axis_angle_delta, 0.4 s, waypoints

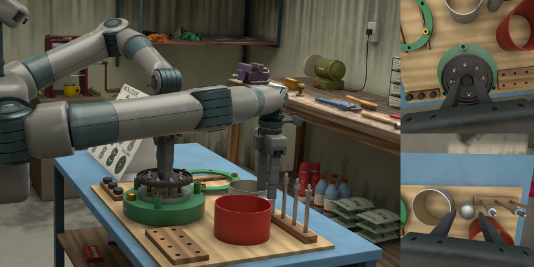R 767 -131 98, 0 0 -100, -12 -99 0, 68. L 514 3 132, 0 0 -100, 3 -100 0, 36. Base. Camera -115 -1632 646, 40 89 -22, 92 -40 4

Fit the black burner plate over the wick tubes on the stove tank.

left position: 0.0 0.1 -0.4; gripper: 2.6
base: 0.0 0.0 0.0
